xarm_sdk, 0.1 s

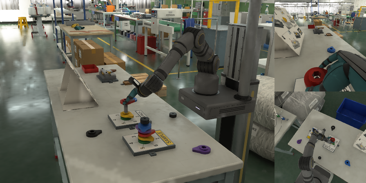R 544 61 107, 61 -35 -71, -51 -86 -1, 32, tips 14 9 105, 13 70 105, 5 38 53. Base. Camera 942 1252 585, -34 -88 -32, -93 36 0
arm.set_servo_cartesian([544.4, 60.7, 107.4, -179.2, -44.6, -30.9])
arm.set_gripper_position(342)
arm.move_thumb(13.5, 8.6, 104.8)
arm.move_index(12.5, 69.6, 105.0)
arm.move_middle(5.2, 37.6, 52.8)
base.move(0.0, 0.0, 0.0)

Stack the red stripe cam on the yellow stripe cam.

arm.set_servo_cartesian([544.0, 60.5, 96.5, -179.2, -44.6, -30.9])
arm.set_gripper_position(185)
arm.move_thumb(13.4, 18.2, 103.7)
arm.move_index(13.2, 60.7, 104.4)
arm.move_middle(5.2, 37.6, 52.7)
